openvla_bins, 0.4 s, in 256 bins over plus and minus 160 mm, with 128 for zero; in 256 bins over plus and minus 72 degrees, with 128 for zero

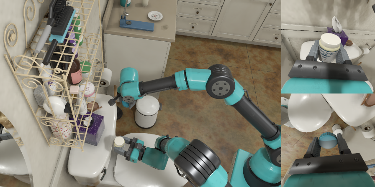R -68 42 1303, -9 57 82, -80 -52 28, 49. L -97 233 1183, -93 -33 16, 36 -74 57, 47. Camera 1560, 8 -59 -81

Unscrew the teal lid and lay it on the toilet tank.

90 151 185 123 159 173 110 99 164 148 130 113 107 101
